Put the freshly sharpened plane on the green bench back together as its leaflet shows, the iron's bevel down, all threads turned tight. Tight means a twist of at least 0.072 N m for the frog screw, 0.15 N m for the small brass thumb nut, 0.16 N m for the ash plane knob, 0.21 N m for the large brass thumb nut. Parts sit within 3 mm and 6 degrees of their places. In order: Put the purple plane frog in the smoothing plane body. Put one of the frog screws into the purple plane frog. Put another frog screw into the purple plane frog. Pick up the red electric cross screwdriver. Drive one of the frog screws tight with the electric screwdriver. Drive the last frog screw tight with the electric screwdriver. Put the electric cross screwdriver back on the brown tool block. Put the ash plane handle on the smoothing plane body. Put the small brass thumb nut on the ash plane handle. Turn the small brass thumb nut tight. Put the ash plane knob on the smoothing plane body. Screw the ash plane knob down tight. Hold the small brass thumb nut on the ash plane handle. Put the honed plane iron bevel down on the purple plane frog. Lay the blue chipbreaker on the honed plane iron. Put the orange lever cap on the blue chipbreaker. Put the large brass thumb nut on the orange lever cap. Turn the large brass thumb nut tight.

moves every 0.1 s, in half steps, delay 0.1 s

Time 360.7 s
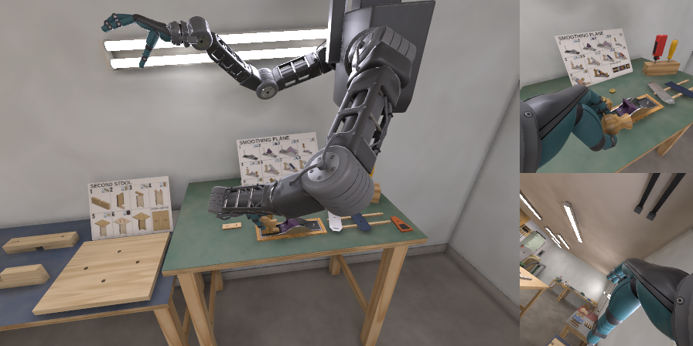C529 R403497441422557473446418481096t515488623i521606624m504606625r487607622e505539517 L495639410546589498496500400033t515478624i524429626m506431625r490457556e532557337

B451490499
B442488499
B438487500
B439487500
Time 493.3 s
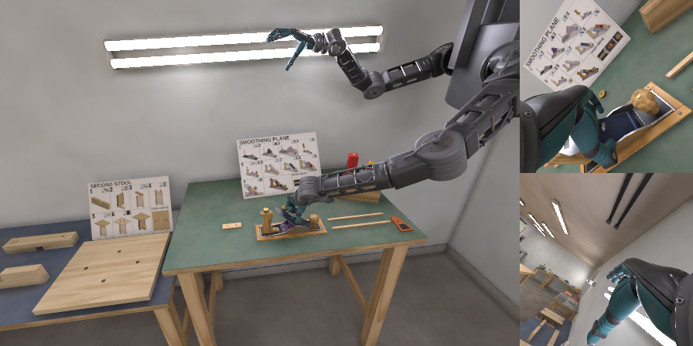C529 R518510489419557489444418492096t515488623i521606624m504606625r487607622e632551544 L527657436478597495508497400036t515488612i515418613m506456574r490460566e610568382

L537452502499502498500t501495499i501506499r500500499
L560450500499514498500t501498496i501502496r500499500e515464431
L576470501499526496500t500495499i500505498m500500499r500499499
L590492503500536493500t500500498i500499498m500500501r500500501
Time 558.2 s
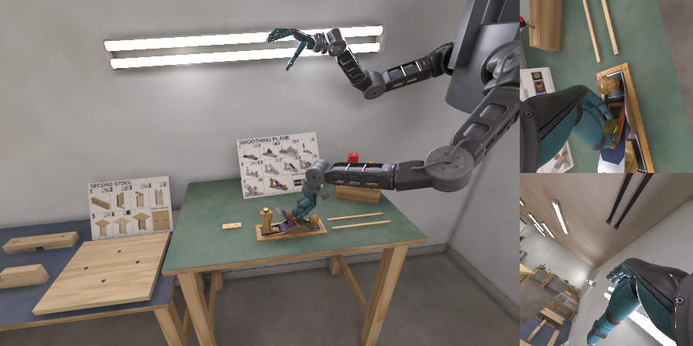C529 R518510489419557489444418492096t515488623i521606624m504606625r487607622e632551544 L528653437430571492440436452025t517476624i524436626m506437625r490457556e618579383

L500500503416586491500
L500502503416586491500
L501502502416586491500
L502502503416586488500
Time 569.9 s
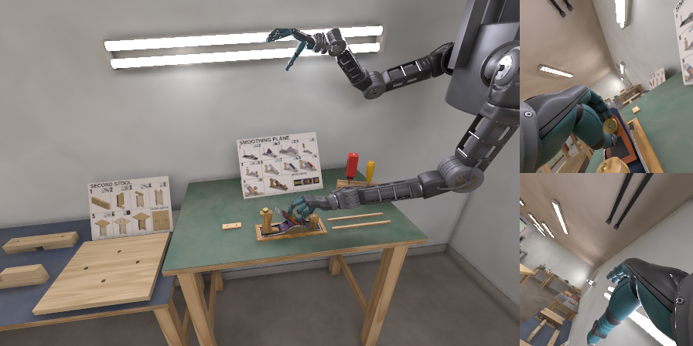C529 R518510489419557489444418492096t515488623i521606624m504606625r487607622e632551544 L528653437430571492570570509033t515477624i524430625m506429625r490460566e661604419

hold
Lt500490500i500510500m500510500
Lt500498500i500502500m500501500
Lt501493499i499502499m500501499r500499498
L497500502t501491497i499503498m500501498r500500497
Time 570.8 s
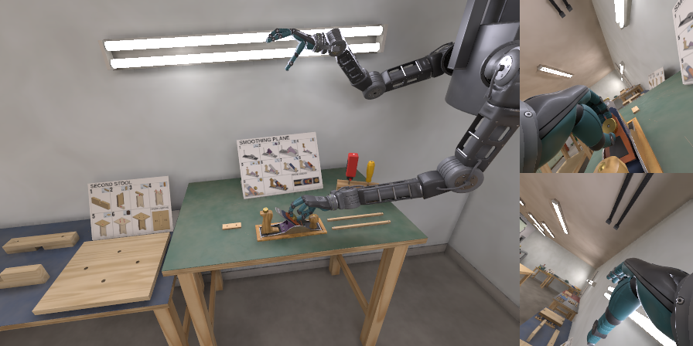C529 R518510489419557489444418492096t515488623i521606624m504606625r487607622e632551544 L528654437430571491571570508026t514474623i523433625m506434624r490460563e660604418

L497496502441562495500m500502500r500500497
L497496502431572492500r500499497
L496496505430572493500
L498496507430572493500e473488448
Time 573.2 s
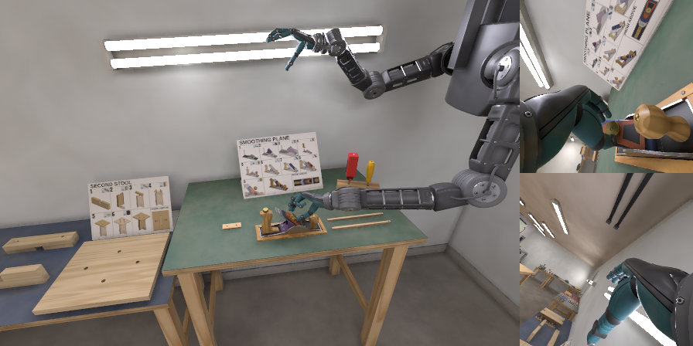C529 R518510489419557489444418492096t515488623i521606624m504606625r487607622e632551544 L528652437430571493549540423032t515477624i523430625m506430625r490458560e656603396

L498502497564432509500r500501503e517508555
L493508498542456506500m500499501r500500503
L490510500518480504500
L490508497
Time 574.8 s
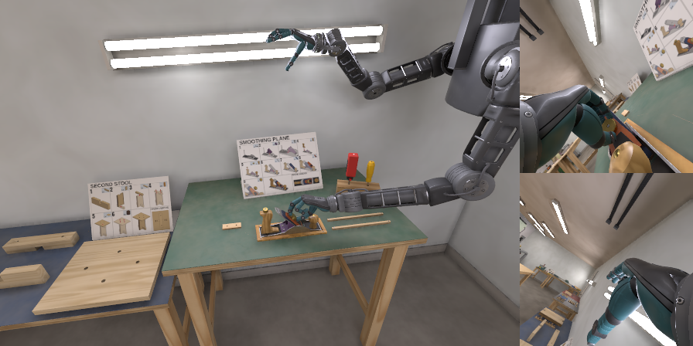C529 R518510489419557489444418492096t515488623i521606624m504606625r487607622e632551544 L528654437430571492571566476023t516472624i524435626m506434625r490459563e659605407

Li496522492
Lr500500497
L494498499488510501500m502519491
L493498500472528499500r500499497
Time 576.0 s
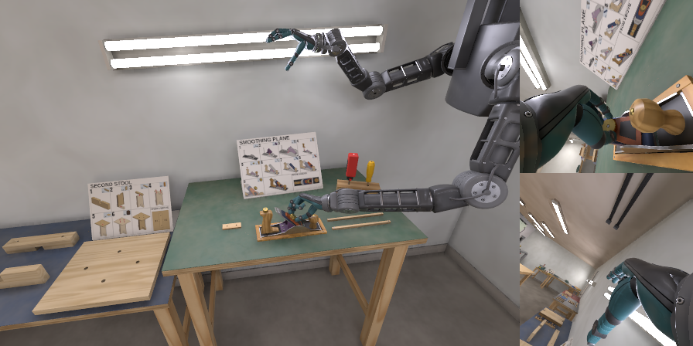C529 R518510489419557489444418492096t515488623i521606624m504606625r487607622e632551544 L527654437430571491540529413021t517473624i524435626m503437625r490458557e650600389

Lt500460482m502518492r500499499
hold
L497498502500502500500
hold
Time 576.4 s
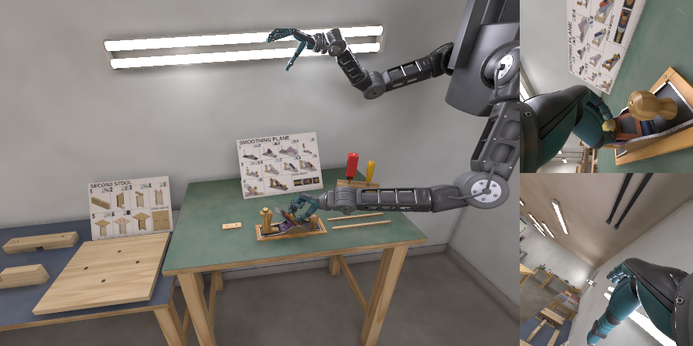C529 R518510489419557489444418492096t515488623i521606624m504606625r487607622e632551544 L527654437430571491532521408022t515473624i524435626m504436625r490457556e648598386

hold
L495498504489512498500
L495498504479522498500
L495498504482518499500
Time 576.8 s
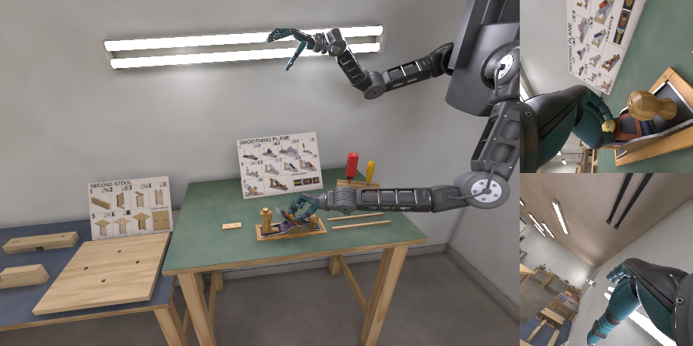C529 R518510489419557489444418492096t515488623i521606624m504606625r487607622e632551544 L527654437430571492530519406022t513473624i524436625m505436626r490457556e647597385

hold
hold
L500494503t502469488i497516494m501514493
L502492503t500489497i499505498m501505498
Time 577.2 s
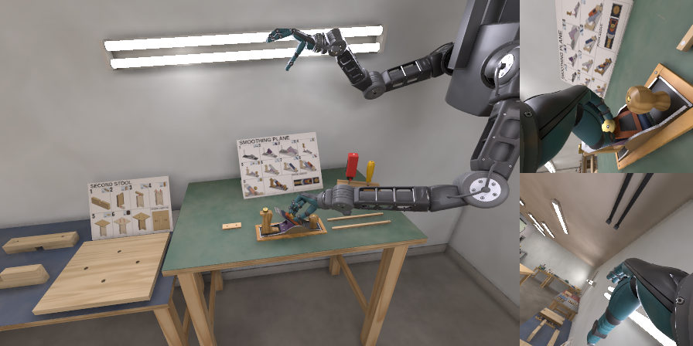C529 R518510489419557489444418492096t515488623i521606624m504606625r487607622e632551544 L527654437430571492523511403022t513473624i524436625m505436626r490457556e645596383

L504490505t500501500i500499500m500499500
L505488504t500503500i500497500m499497500
L505490504500500500500t500504500i500495500m499495500
L503498500502498499500t501504500i500494500m500494500r500502504
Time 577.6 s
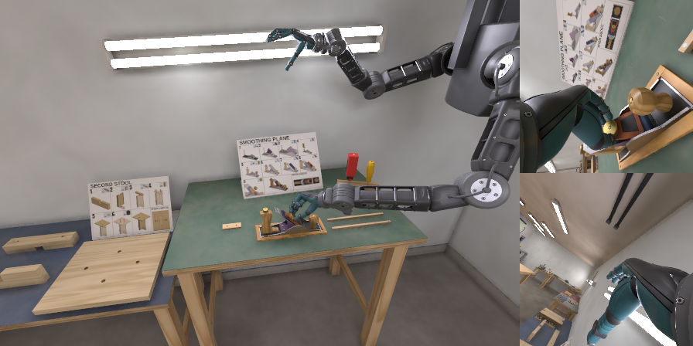C529 R518510489419557489444418492096t515488623i521606624m504606625r487607622e632551544 L528652437430570492523511403027t513476625i524435625m505435626r490457556e646596383

L496506501t501502500i499496500m501496500r500503506
L489512498t501499500r500502508e485492496
Le485492496
Lr500500504
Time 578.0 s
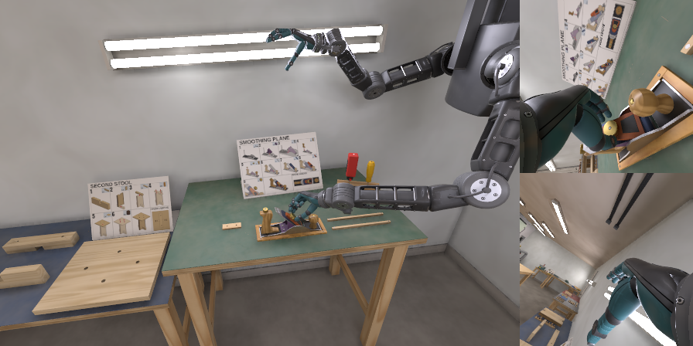C529 R518510490419557489444418492096t515488623i521606624m504606625r487607622e632551544 L527653437430571492524512404035t514479624i524429625m506429626r490460562e645596384

hold
hold
hold
L500500500t501499500
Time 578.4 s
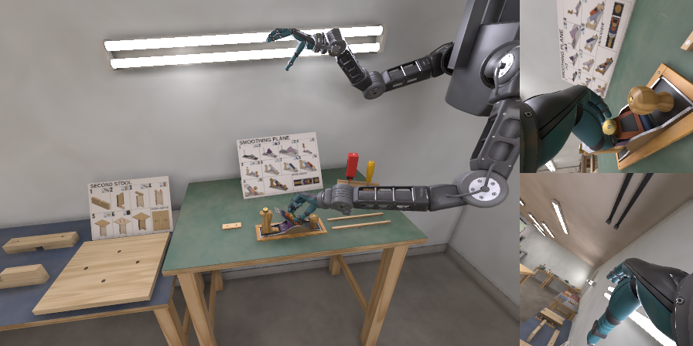C529 R518510489419557489444418492096t515488623i521606624m504606625r487607622e632551544 L527653437430571492524512404034t515478625i524429625m506429626r490460566e644595383

hold
L500502497
hold
Lt500499500
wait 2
Lt500488500i500512500m501513500
hold
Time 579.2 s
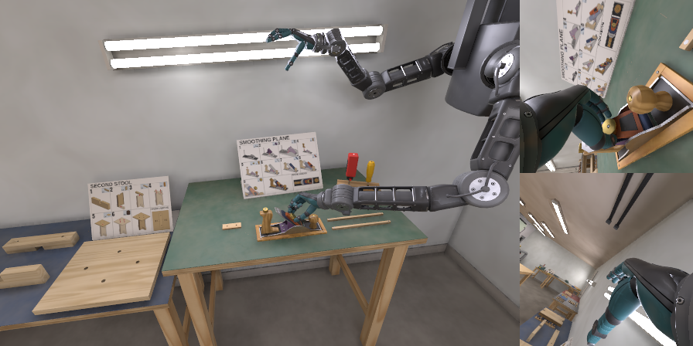C529 R518510489419557489444418492096t515488623i521606624m504606625r487607622e632551544 L527654437430571492524512404033t515477625i524429625m506429626r490460566e644595383

Lt500498499i500507499m500506499
Lt501482494i499504497m499506495r500500499
L499502498500500500500t503467487i498510495m499513492r500500497
Lt505458481i497516493m499519490
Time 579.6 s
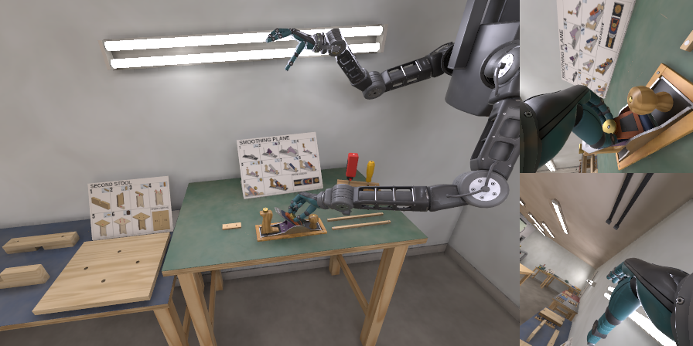C529 R518510490419557489444418492096t515488623i521606624m504606625r487607622e632551544 L527654437430571492523512403026t515476625i524435626m507433627r490460565e644595383

Lt505461482i497517494m499521490r500500497
Lt505461482i497519493m498523489r500500497
hold
Lr500500497
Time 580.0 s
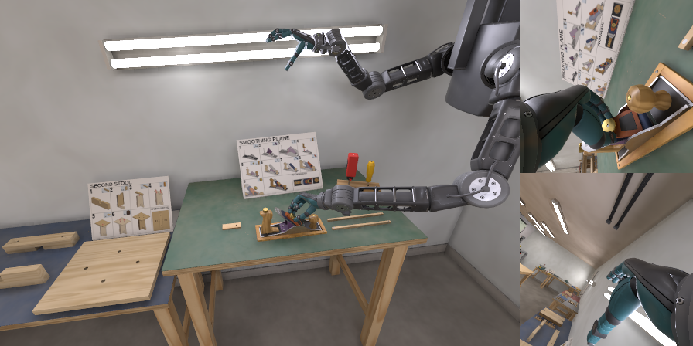C529 R518510489419557489444418492096t515488623i521606624m504606625r487607622e632551544 L527654437430571492523512403024t515473624i524435625m506432626r490459561e644595383

L498496501496506501500
L498496501484516499500t507461482i497517494r500499497
L498496501476524498500
L500496503470528497500
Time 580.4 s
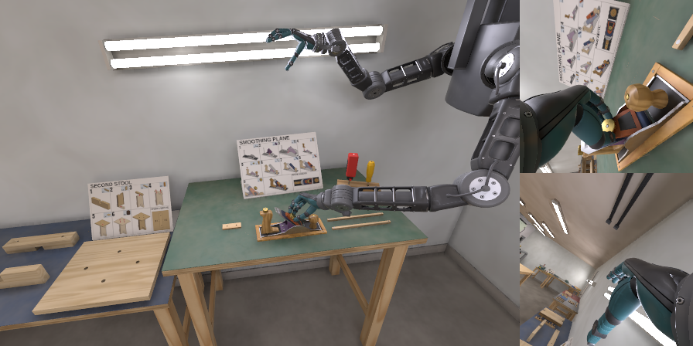C529 R518510489419557489444418492096t515488623i521606624m504606625r487607622e632551544 L527654437430571492518507402024t515473624i523435625m504433626r490459558e642594381

L500498503470528497500t503461482i498519493m502520490r500499499
L500498503472528496500
L501500502478522497500t499460482i498520493m502515493r500499499
L503502500486512498500
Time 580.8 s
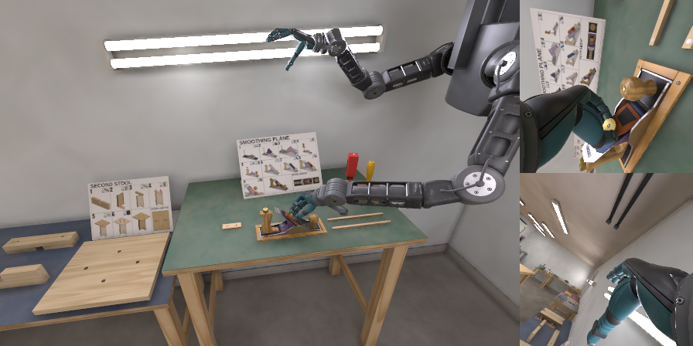C529 R518510489419557489444418492096t515488623i521606624m504606625r487607622e632551544 L527653437429570492499487401022t519473624i523434625m505437624r490458556e636590379

L503502500
hold
Lt498460482
L503502500499502498500
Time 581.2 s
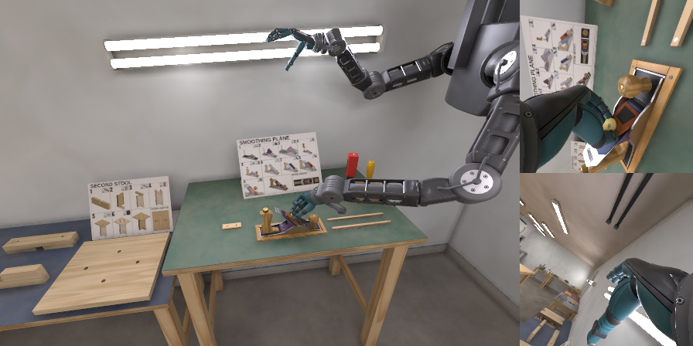C529 R518509489419557489444418492096t515488623i521606624m504606625r487607622e632551544 L527653437429570492493482402022t519473624i523434625m506437625r490457556e635589379

L503502500492510499500
L501502502485514496500t498460482
L501502502488512497500
hold
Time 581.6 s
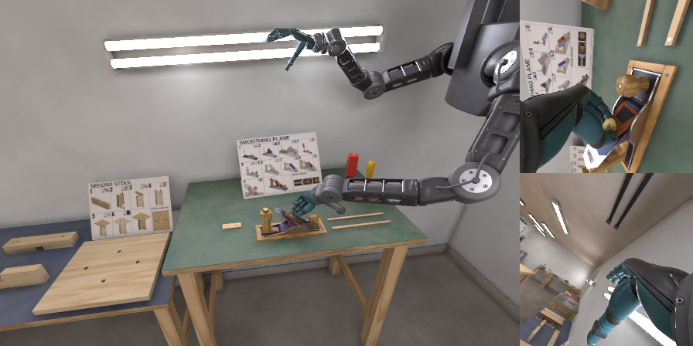C529 R518510489419557489444418492096t515488623i521606624m504606625r487607622e632551544 L527653437429570492488477403023t518473624i523434625m506436625r490457556e633588379

hold
Lt498461482m499516493
hold
L501500502494504499500
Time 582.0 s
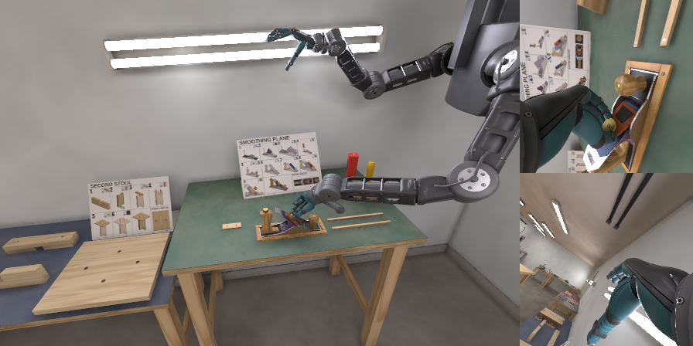C529 R518510489419557489444418492096t515488623i521606624m504606625r487607622e632551544 L527653437430571492485475404023t516473624i523435625m506436625r490457556e632588379

L500498503486512498500
L500498503484514499500
hold
L500498503497504500500
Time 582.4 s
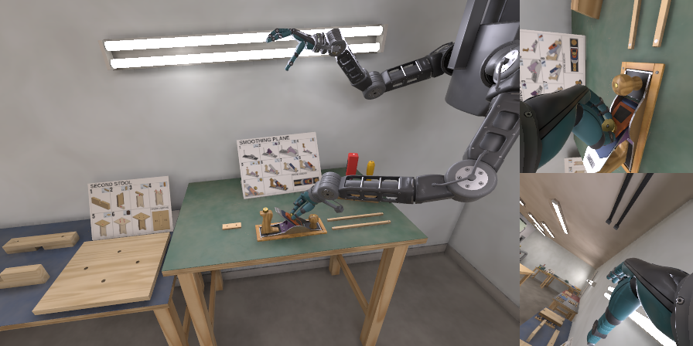C529 R518510489419557489444418492096t515488623i521606624m504606625r487607622e632551544 L527654437430571492480469407022t514473624i523435625m505436625r490457556e631587379

hold
hold
L500498503489510498500
L498498504478522497500
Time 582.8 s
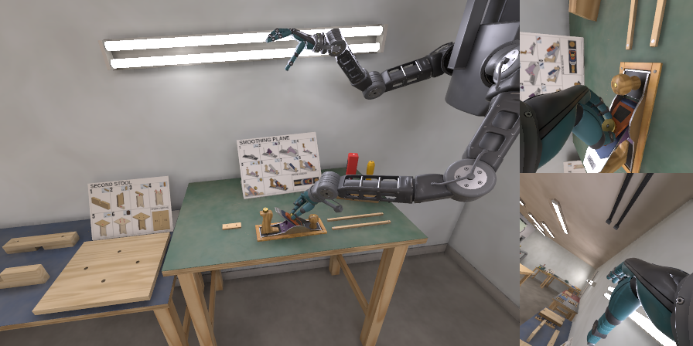C529 R518510489419557489444418492096t515488623i521606624m504606625r487607622e632551544 L527654437430571492478468408022t514472624i523435625m504436625r490457556e630586379

L498498504470528497500
L500498503473526498500
L500500503482518499500
hold
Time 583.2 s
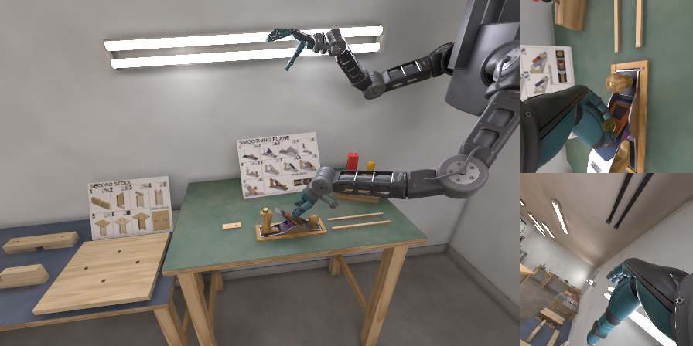C529 R518510489419557489444418492096t515488623i521606624m504606625r487607622e632551544 L527653437430571492464454419022t516473624i523435625m504436625r490457556e625584381

hold
L501502502480518497500t497461482
L501502502466534495500
L501502502472530496500
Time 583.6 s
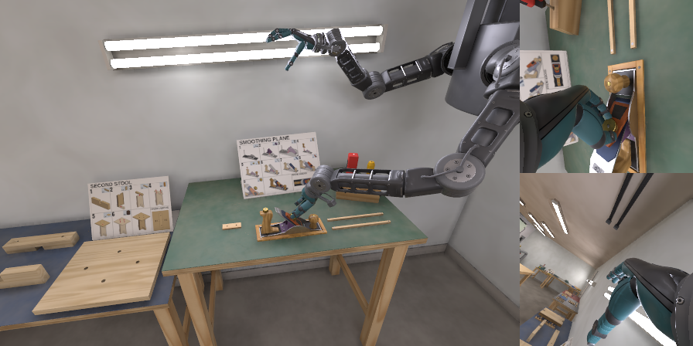C529 R518510489419557489444418492096t515488623i521606624m504606625r487607622e632551544 L527653437430571492458449425022t517473624i522435625m504437625r490457556e623583382

hold
Lt494460481m501514493
hold
Lt493460481
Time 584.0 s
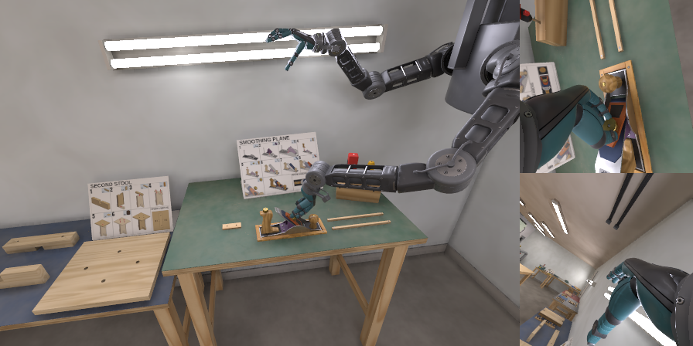C529 R518510489419557489444418492096t515488623i521606624m504606625r487607622e632551544 L527653437430571493448442437022t519473624i522434625m504437625r490457556e620581383

Lt496479493i500510497m501507497
Lt501500500i500501500m499500500
Lt500502500i500498500m500498500
Lt499503500i500495500m499495500
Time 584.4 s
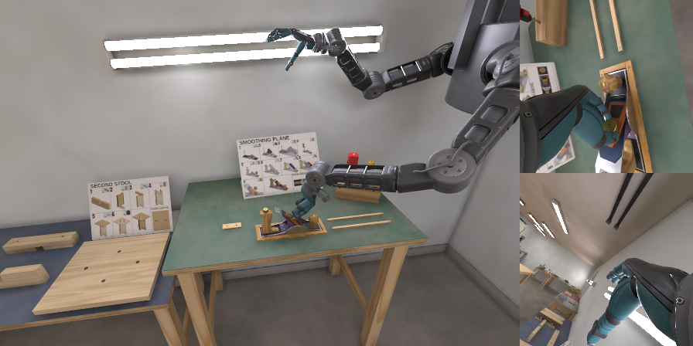C529 R518510490419557489444418492096t515488623i521606624m504606625r487607622e632551544 L527653437430571493448442437024t520475625i522435625m504437625r490457556e620581383

L499500498497500500500t497504499i500492500m500493500r500501502
Lt496503499i501490501m501494500r500501505
L500502500t496501500i502491501m502497500r500501505
L500502500t498499500i503493501r500501506
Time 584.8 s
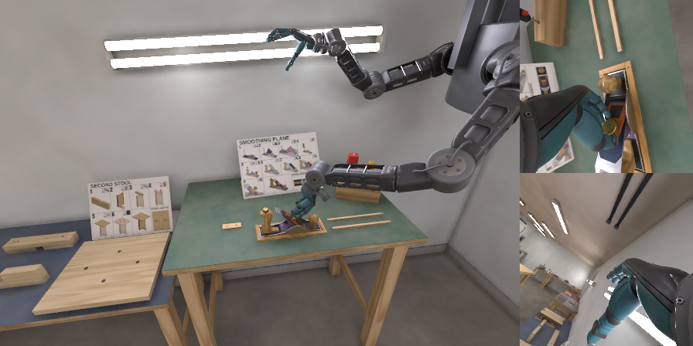C529 R518510489419557489444418492096t515488623i521606624m504606625r487607622e632551544 L527653437430571492448441438035t517479624i522428625m505430625r490458559e620581384

Lr500501505
Lt500499500i502496501r500501504
hold
hold
L510492500t500508500i500489500m500491500
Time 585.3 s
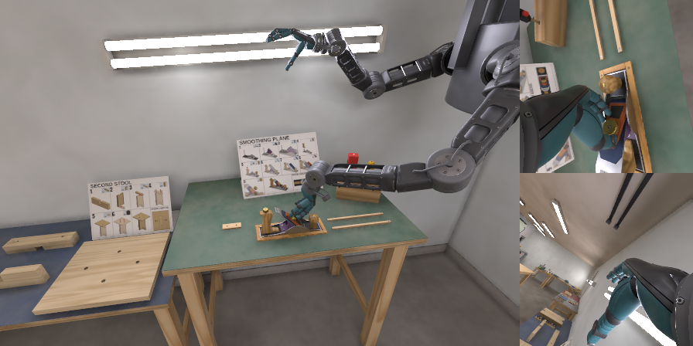C529 R518510489419557489444418492096t515488623i521606624m504606625r487607622e632551544 L527653437430571492448442438036t515478624i525424626m506429625r490460566e620581384

L521480502i500488500
L530462503i499496499
L531446504i499505500
L532424506
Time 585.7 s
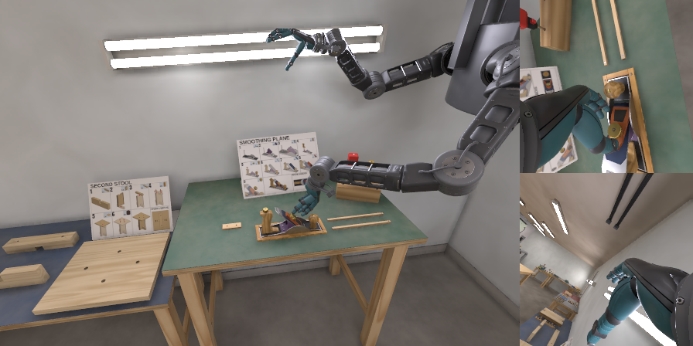C529 R518510489419557489444418492096t515488623i521606624m504606625r487607622e632551544 L531648438430571492448441438052t515485624i524416625m506421625r490460566e622581380

L531406504
L530402503
L525412504499502498500i500501500
L517440502
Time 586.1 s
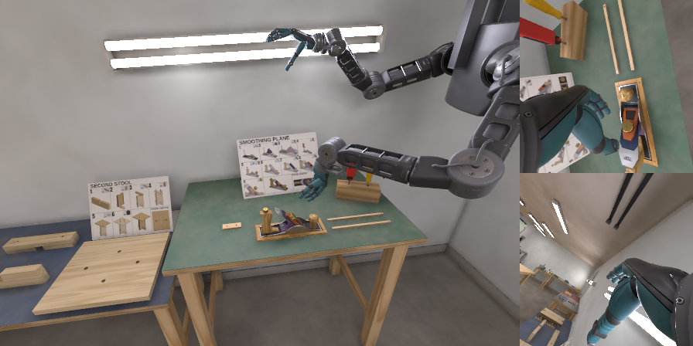C529 R518510489419557488444418492096t515488623i521606624m504606625r487607622e632551544 L538630438429570492449441438051t515486624i524420626m506421625r490460566e624577371

L508466501
hold
hold
hold
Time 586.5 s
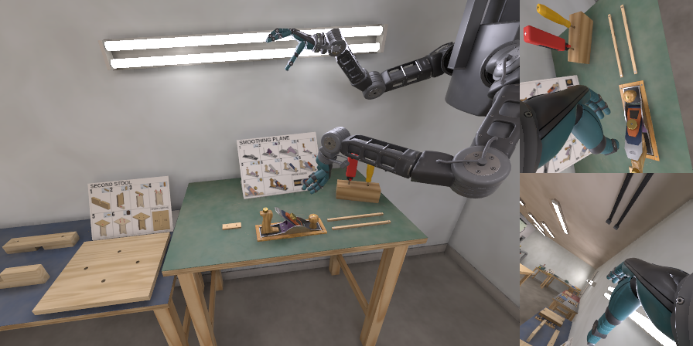C529 R518510489419557489444418492096t515488623i521606624m504606625r487607622e632551544 L539624439430571492448441438050t515486624i524421626m506421625r490460566e623574369

hold
hold
hold
hold
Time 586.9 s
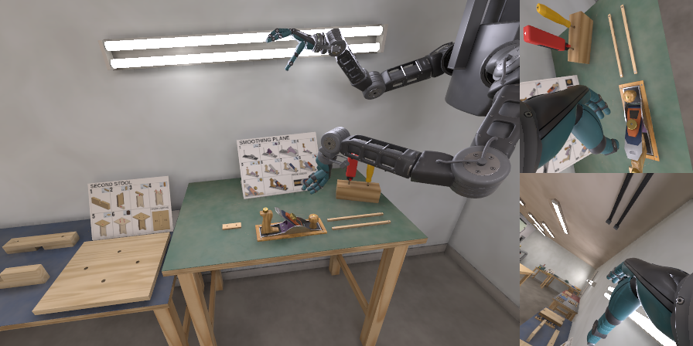C529 R518510489419557489444418492096t515488623i521606624m504606625r487607622e632551544 L539624439430571492448441438050t515486624i524421626m506421625r490460566e623574369

hold
hold
hold
hold
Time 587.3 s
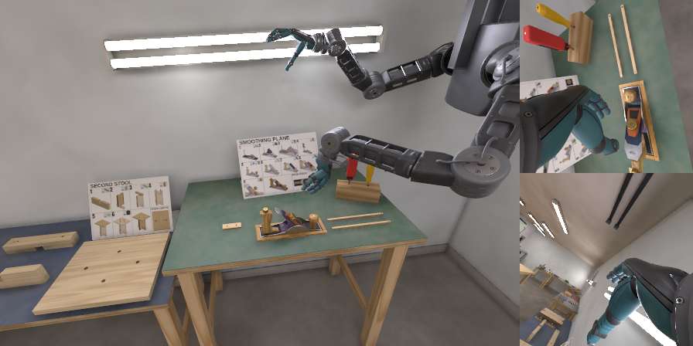C529 R518510489419557489444418492096t515488623i521606624m504606625r487607622e632551544 L539624439430571492448441438050t515486624i524421626m506421625r490460566e623574369

done
